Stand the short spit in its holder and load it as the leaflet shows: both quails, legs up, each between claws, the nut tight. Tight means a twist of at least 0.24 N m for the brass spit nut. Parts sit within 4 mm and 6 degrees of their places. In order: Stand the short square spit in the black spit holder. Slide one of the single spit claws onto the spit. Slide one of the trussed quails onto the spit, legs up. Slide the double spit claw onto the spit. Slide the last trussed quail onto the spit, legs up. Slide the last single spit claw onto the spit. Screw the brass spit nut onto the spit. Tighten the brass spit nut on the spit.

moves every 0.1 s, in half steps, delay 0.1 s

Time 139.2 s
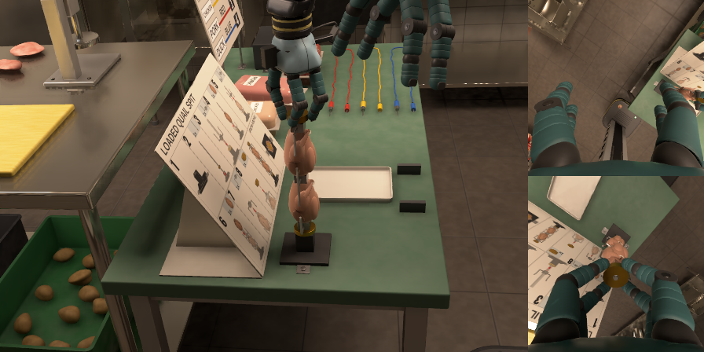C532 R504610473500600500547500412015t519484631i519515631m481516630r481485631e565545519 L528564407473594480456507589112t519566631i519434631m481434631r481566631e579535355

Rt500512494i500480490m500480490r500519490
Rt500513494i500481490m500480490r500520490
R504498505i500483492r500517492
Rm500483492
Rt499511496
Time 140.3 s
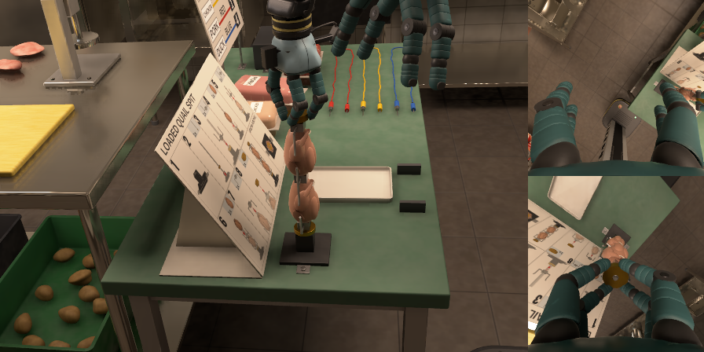C532 R504610473500600500549500413010t519486629i519511629m481513629r481488629e565545519 L528564407473594480456507589112t519566631i519434631m481434631r481566631e579535355

R504496502500490500500
hold
hold
hold
hold
hold
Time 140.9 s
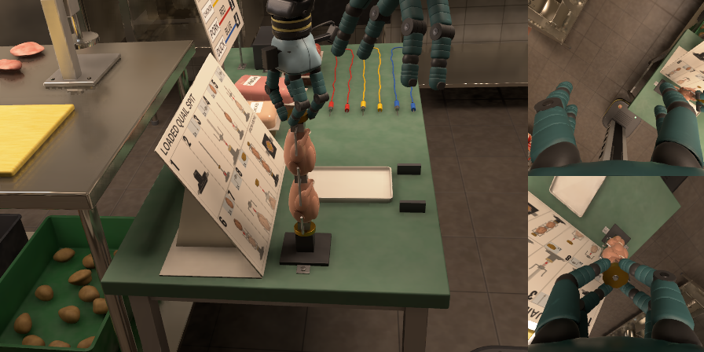C532 R504610473500600500554500416010t519486629i519511629m481513629r481488629e565545519 L528564407473594480456507589112t519566631i519434631m481434631r481566631e579535355

R505494503
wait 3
Rt500506498i500492497m500491497r500508497
R504494502t500500499i500500499m500499500r500499500
Rt500498500i500502500m500502500r500498500
R504494502t500496500i500504500m500504500r500496500
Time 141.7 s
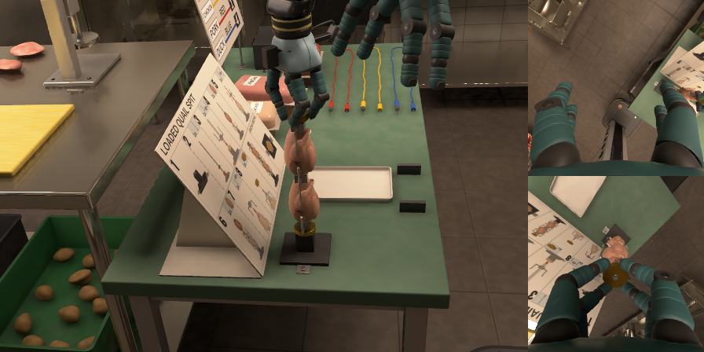C532 R504610474500600500554500416013t519484629i519513629m481514630r481486629e565545520 L528564407473594480456507589112t519566631i519434631m481434631r481566631e579535355

Rt500496500
hold
Rt500499500i500501500r500499500
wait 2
Ri500502500r500498500
Rt500499501i500504501m500503501r500496501
Rt499498501i500505501m500504501r500496501
Rt499497501m500504501r500496501
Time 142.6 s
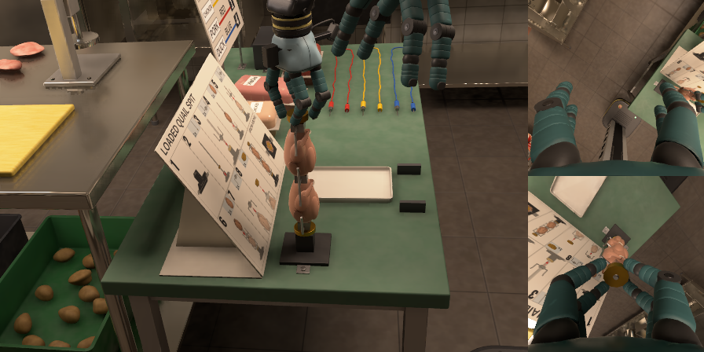C532 R504610473500600500554500416025t519479630i519520630m481520630r481480630e565545519 L528564407473594480456507589112t519566631i519434631m481434631r481566631e579535355

Ri500503501m500503501r500497501
hold
hold
R503500503i500501500m500501500
Rr500499500
hold
R504500502
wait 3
R504472502t500487500i500512500m500512500r500488500
R507446505t500485500i500515500m500515500r500485500
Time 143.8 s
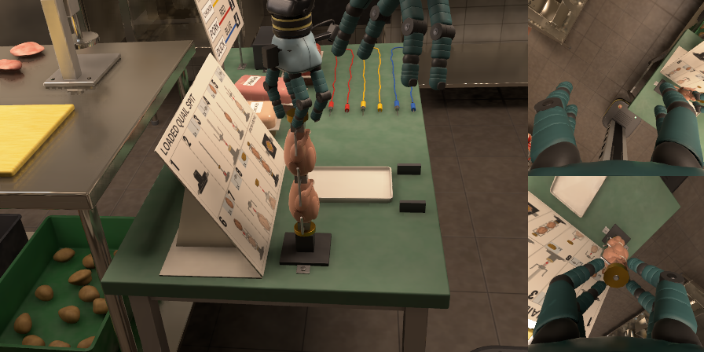C532 R504610474500600500554500416030t518477631i519523631m481523631r481477631e565545519 L528564407473594480456507589112t519566631i519434631m481434631r481566631e579535355

R526426520
R551426538
R582444560
R606464577
R616480584
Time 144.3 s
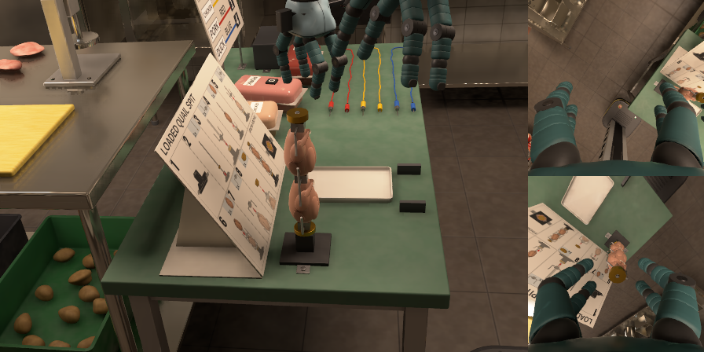C532 R512597479499600500555501416059t518463631i519537631m481537631r481463631e567535529 L528564407473594480456507589112t519566631i519434631m481434631r481566631e579535355

R615488582
R601492570
R583494559
R555496540
Re515490519
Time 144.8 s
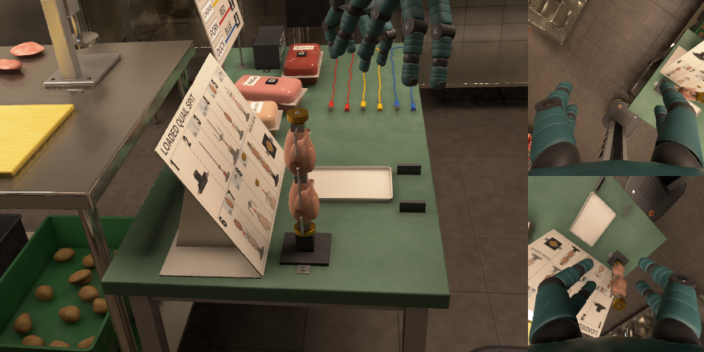C532 R532595494498600500555501416059t518463631i519537631m481537631r481462631e577525553 L528564407473594480456507589112t519566631i519434631m481434631r481566631e579535355

hold
hold
hold
hold
R504500502
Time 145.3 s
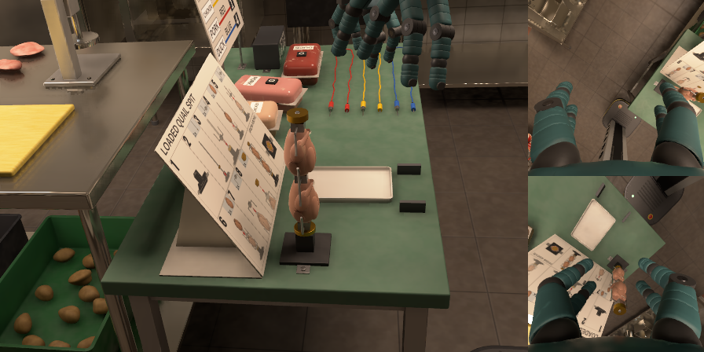C532 R534595496500600500555500416059t518463631i519537631m481537631r481462631e579524556 L528564407473594480456507589112t519566631i519434631m481434631r481566631e579535355

hold
hold
hold
hold
hold
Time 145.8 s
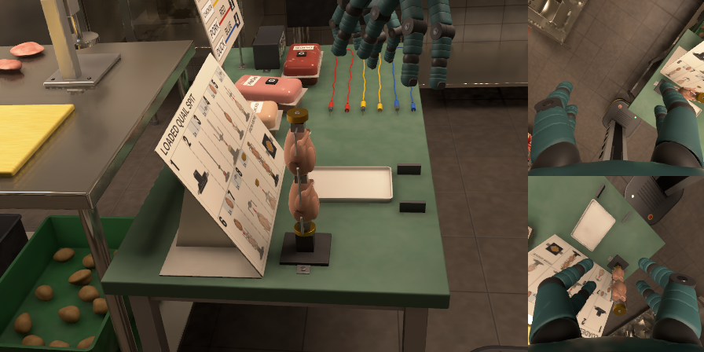C532 R534595496500600500555500416059t518463631i519537631m481537631r481462631e579524556 L528564407473594480456507589112t519566631i519434631m481434631r481566631e579535355

hold
hold
hold
hold
hold
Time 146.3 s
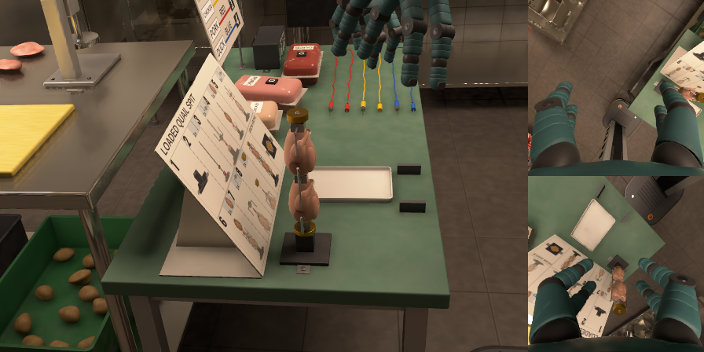C532 R534595496500600500555500416059t518463631i519537631m481537631r481462631e579524556 L528564407473594480456507589112t519566631i519434631m481434631r481566631e579535355

done
